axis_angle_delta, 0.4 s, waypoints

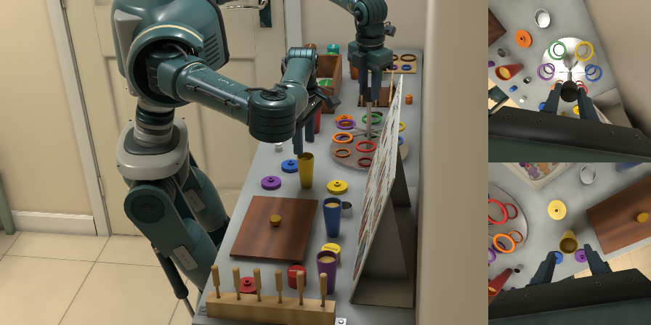R 330 -165 123, -1 1 -100, -48 -88 -1, 54. L 503 -20 171, -1 0 -100, 56 -83 -1, 31. Base. Camera 251 -1705 1009, -4 86 -52, 100 -1 -8

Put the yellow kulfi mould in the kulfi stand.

right position: 0.0 0.0 0.0
left position: 0.0 -0.1 0.0; rotation: 0.00 0.00 -1.00 26.7; gripper: 0.1
base: 0.0 0.0 0.0
